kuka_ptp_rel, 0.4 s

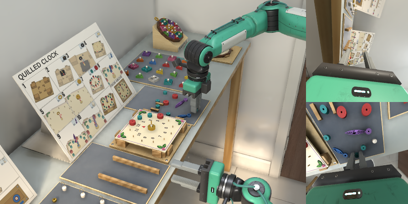R joints 81 41 -90 108 81 -86 76, 547 -166 23, 1 0 -100, -16 -99 -1, 13. L joints -10 33 -36 137 -56 -52 158, 476 188 59, 100 1 1, -1 0 100, 44. Torso joints 547. Base. Camera 207 874 768, 36 -75 -55, -91 -42 -3

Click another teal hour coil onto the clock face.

R: PTP_REL {A1 3.66, A2 -2.73, A3 3.05, A4 -1.24, A5 4.21, A6 -4.42, A7 -0.41}
R: GRIP(0.0)
L: PTP_REL {A1 0.04, A2 0.02, A3 0.03, A4 -0.02, A5 0.09, A6 0.00, A7 0.00}
